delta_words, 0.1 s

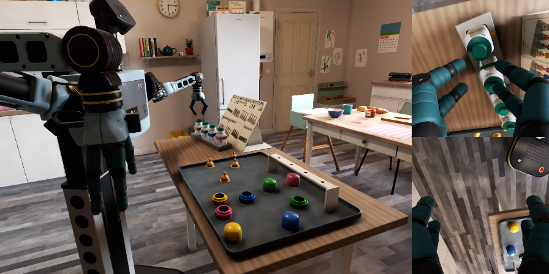R -166 199 394, 0 100 0, -16 1 99, 112, tips 19 -66 131, 19 66 131, -19 66 131, -19 -66 131. L -61 316 1582, 2 100 -4, 99 -1 15, 36, tips 18 26 131, 19 -26 131, -19 -26 131, -19 26 131. Base. Camera 492, -1 29 96, 100 5 0

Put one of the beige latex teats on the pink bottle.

R right 0 tipaway 0t500500500i500500500m500500500r500500500 L up 13 tipaway 0 close 1t500500500i500500500m500501501r500500501 B500500500
